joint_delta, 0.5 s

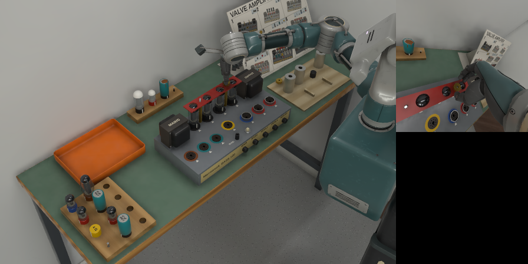R joints 90 40 -87 98 54 -106 106, 598 -182 195, 2 -1 -100, 59 -81 2, 34, tips 15 22 124, 23 71 125, 6 72 125, -10 40 66, -21 39 60. Torso joints 670. Base. Camera -108 866 1175, 44 -56 -70, -79 -62 0

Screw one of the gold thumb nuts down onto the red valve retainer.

R494572509563485637317499t500500500i500500500m500500500r500500500l500500500 B500500500
